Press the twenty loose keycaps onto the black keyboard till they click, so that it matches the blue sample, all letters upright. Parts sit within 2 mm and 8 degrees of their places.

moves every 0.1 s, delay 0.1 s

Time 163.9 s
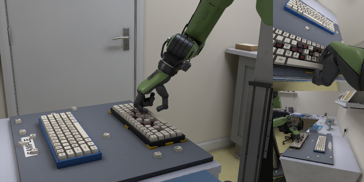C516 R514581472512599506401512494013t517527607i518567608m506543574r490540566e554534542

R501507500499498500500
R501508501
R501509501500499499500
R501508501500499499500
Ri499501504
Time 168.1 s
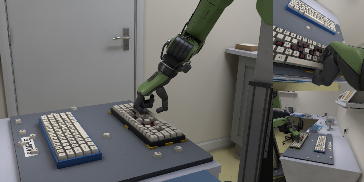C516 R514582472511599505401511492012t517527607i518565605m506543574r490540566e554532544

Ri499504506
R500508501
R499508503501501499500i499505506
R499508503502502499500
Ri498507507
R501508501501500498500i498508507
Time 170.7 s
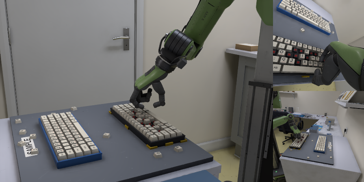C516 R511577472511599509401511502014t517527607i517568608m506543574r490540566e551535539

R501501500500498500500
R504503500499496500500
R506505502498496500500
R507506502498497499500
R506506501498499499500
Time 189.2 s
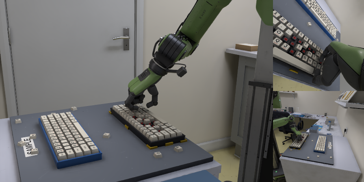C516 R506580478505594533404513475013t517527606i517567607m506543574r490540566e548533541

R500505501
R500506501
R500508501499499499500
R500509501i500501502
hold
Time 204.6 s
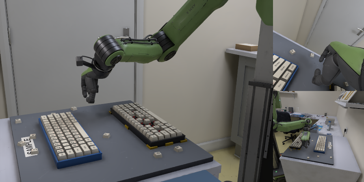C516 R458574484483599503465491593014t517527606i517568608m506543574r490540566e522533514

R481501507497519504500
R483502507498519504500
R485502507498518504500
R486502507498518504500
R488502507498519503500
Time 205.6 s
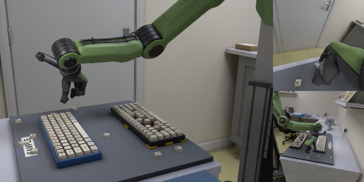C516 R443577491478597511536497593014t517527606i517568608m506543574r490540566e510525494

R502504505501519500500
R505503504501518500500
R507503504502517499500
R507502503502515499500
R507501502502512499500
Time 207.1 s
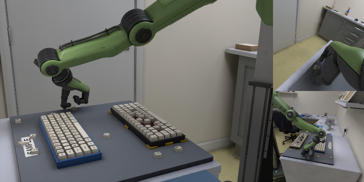C516 R446586498485597519572498569014t517527606i517568608m506543574r490540566e502514482

R500506500
hold
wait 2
Rt500502500i500495500
hold
Rt501502500i501495500
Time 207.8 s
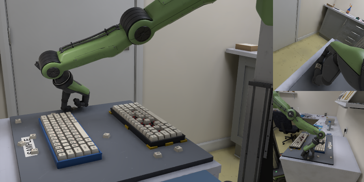C516 R446588498484597518572499569011t517528606i517565608m506543574r490540566e501514482

Rt501503500i501495500
Rt500503500i500495500
Rt499503500i500495500
Rt500503500i501495500
Rt500499499i500499499
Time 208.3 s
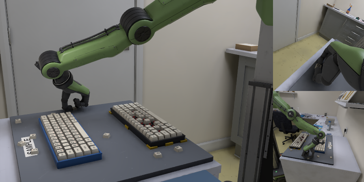C516 R446588498484597518572499569004t518532607i518558609m506543574r490540566e502514482

Rt500500499i500499499m500500498r500500498
Rt500502499i500498499
Rm500500497r500500497
hold
hold
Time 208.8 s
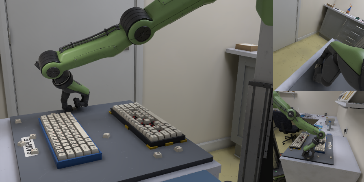C516 R446588498484597518572499569004t518532607i518559609m507543571r490540563e501514482

Ri501497498
hold
R500500500t500502499i501496498m500500499r500501499
R500498500m500500498
R500496500500501500500r500501499
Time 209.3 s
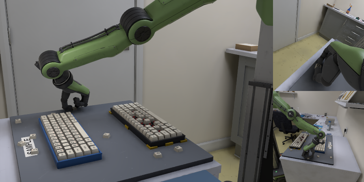C516 R446587498484597518572499569004t518532607i519559608m506543570r490541562e501514482

R500495500500502500500r500500499
R500494500500502499500
R500493500
R500494500500501499500
hold
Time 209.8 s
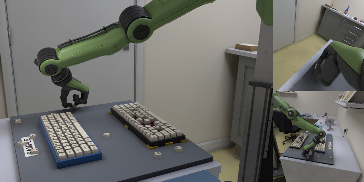C516 R446585498486597518574498568004t518532607i519558608m507543569r490541561e501512482

hold
hold
R500494500501501500500
R499489500500502499500
R496488499499499499500
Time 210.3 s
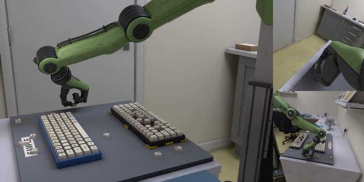C516 R446583498487597519575497567004t518532607i519558608m507543569r490541561e500511482

R493490497499495500500
R492494496500491501500
R492497496499489502500
R492499496499488502500
R493499495499487502500
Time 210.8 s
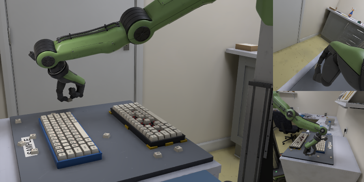C516 R441579496483597515563499578004t518532607i519558608m507543569r490541561e502515485

R494499495499487502500
R494499495499487502500
R495499495500487502500
R497499495500487502500
R498499494500487502500
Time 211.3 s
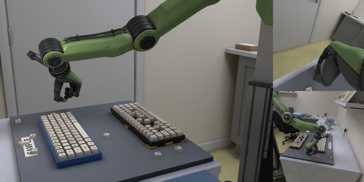C516 R438578493477597509542502591004t518532607i519558608m507543569r490541561e507522491

R499499494500487502500
R500499494500486502500
R501499494500486502500
R502499494501486502500
R503499493501486501500
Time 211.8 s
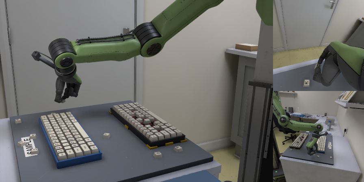C516 R438578490472596504520502598004t518532607i519558608m507543569r490541561e512527499

R504499493501485501500
R504499493501485502500
R506500493501485502500
R508500492501484502500
R509500492501484502500
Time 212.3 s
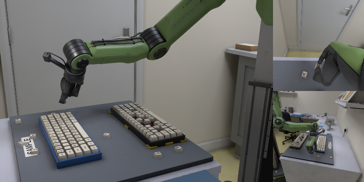C516 R441578486469595498492500600004t518532607i519558608m507543569r490541561e517531508

R510500492501484502500
R511500491501483502500
R513500491501482501500
R515500491502482501500
R517500490502481501500
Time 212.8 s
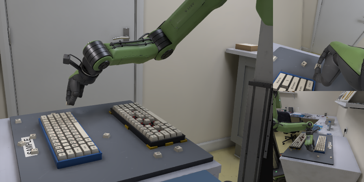C516 R448577481468594489458496591004t518532607i519558608m507543569r490541561e523532519

R519500490501481501500
R520501490501481501500
R521501490502481500500
R522501490502481500500
R523501490502481500500
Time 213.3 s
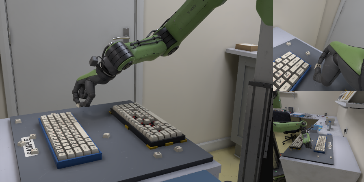C516 R457577477472594482431493572004t518532607i519558608m507543569r490541561e529529531

R524501490502481499500
R526501490502481499500
R527501490502481499500
R527502491502481499500
R528502491502481498500t500503498i500497499m500501499
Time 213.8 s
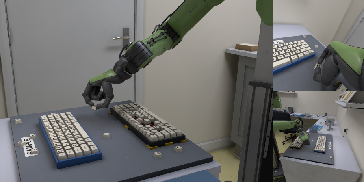C516 R473577471481595477409492540004t518532607i519558608m507543569r490541561e533524541

R529502491502481498500
R530502491501481498500
R531502492501480498500
R532502493502480498500
R532502495502481498500
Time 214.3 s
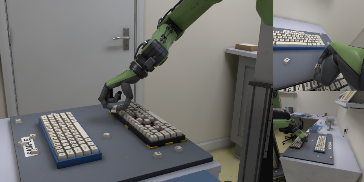C516 R487578467492597475401494508004t518532607i518559609m507544568r490541561e535517549

R533502495501482498500
R533502496501482497500
R532502497501482498500
R528501499501484498500
R523501500500488498500
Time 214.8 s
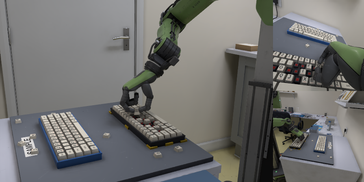C516 R504579465504597477403498474004t518532607i518559609m507544568r490541561e537511554

R513501500500493499500
R504500500
hold
hold
B500500501
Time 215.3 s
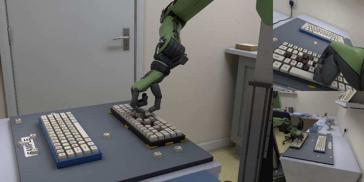C516 R509579465507597478406499466004t518532607i518559609m507544568r490541561e537510555

B500500510
B500500526
R500500499 B500500538
B500500537
B500500523
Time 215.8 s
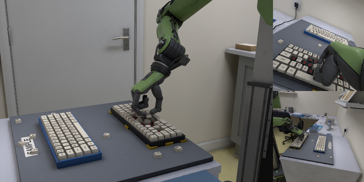C516 R510579456508597479409499459004t518532607i518559609m507544568r490541561e531510547

hold
hold
hold
R500500500
hold
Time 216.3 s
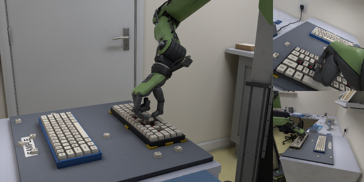C516 R511579454509597479410499456004t518532607i518559609m507544568r490541561e530510546

hold
hold
R501503500500499501500
R501506499
R501506499
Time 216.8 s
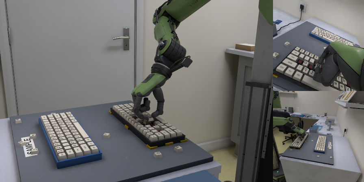C516 R511580454509597479410499456004t518532607i518559609m507544568r490541561e532512546

R500504500
R500502500499501499500
hold
R500500500500500500500
hold
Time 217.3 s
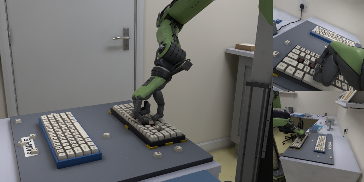C516 R511581453509597479410499456004t518532607i518559609m507544568r490541561e533513546

hold
R500501500
R500502500
R500502500
hold
hold
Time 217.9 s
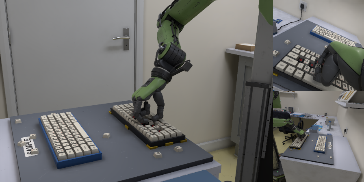C516 R511582454509597478410499456004t518533607i518559609m507544568r490541561e534514546

Rt500501499i501498499
Rt500500501i500499500
Rt500498500i500502500
Rt500496501i499503500
Rt500495501i499505500
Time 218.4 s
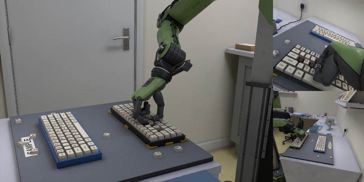C516 R511582454509597479410499456006t518531607i518560609m507544568r490541561e534514546

Rt499493501i499508499m500500502r500500501
Rt499493501i499506499m500499504r500499503
Rt499494500i500503499m500499504r500499504
Rt500496499m500500503
Rt500498499m500500502r500500502
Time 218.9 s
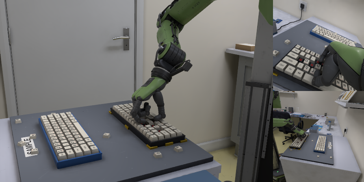C516 R511582454509597479410499456018t517523607i517567608m507543572r490540565e534514546

Rt500501499m500500502
Rt500504500
Rt500504500
hold
hold
R502498500502505500500
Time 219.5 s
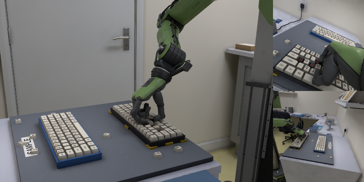C516 R511582454509597479410499456014t517526606i517567608m506543574r490540566e534514546

R504496500505509500500
R506495500506510500500
R507495500506510499500
R506497501506511498500
R506499502506512497500
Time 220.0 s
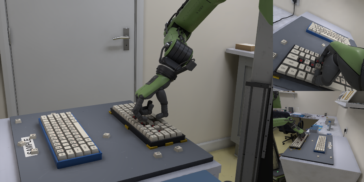C516 R513580454507599486404503471014t517526606i517567608m506543574r490540566e544526542

R508499502507511496500
R510499501507510495500
R507501500
hold
R500503501
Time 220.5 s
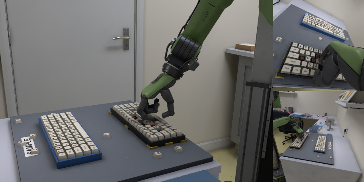C516 R517580455512599494401511487014t517526606i517567608m506543574r490540566e550535535

R500504501500499500500
R500506500
R501506499500498500500
R501508500500498500500
R501509500500498499500
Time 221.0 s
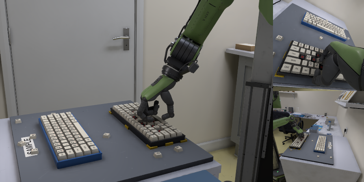C516 R517582455512599493402511485014t517526606i518567606m507543574r490540566e551534536

Ri499501503
R501507501
Ri499502504
Ri499503505
Ri499503506
R500507502501501499500i499504506
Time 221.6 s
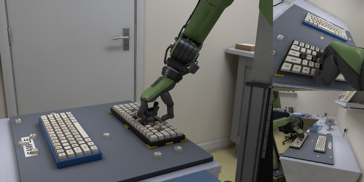C516 R517582455512599493402511483013t517527606i518565605m507543574r490540566e550534536

R499508503501502499500
Ri498505505
R501508502i498507506
R503508500501499498500
R504508498501498498500i498508506
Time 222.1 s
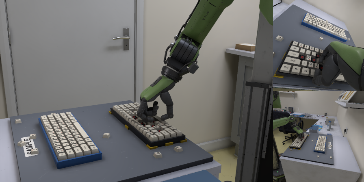C516 R517582455512599492402510484012t517527606i518564607m507543574r490540566e550534536

R503508498i498508506
R502508498i498508505
R501502499502502499500
R499495500502505499500
R495491499503507499500
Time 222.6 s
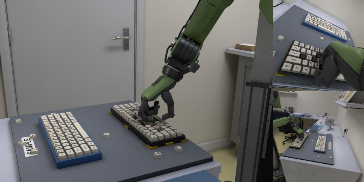C516 R517580455512599493402511486016t517527606i516571611m507543574r490540566e550534535

R492489498503508500500i499502500
R494491499502505500500i501495497
R498496500501502500500i501494496
hold
hold
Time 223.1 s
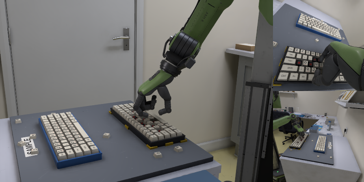C516 R515577455511599495401511494014t517526606i517568609m507543574r490540566e548537531

R488500499500503502500
R474499498500507504500
R462498499500510506500
R453497500500512507500
R448496500499514508500
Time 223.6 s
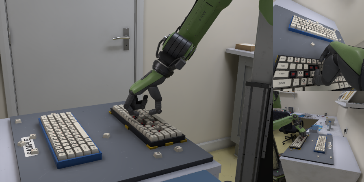C516 R499577454502600494400503508014t517526606i517568608m507543574r490540566e539535528

R446495501498514508500
R446495502498514508500
R445495503498515507500
R445496504498515506500
R445497506498515506500
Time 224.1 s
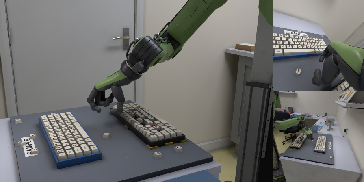C516 R473575454489599492406492533014t517526606i517568608m507543574r490540566e526532519

R445499507498515505500
R446501507497515504500
R446503508496515503500
R448505510496514502500
R452506511496513501500
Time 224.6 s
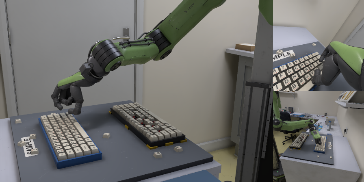C516 R443576457481598491419489558014t517526606i517568608m507543574r490540566e517530505

R459506511496512500500
R468505509496509500500
R478504507497506500500
R489502505498503501500
R497500503499501501500
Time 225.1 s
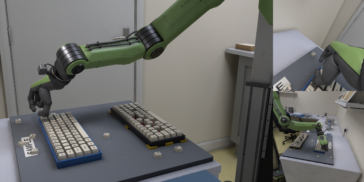C516 R425579461480597488430494571014t517526606i517568608m507543574r490540566e511527495

hold
hold
B500500501
B500500511
B500500529
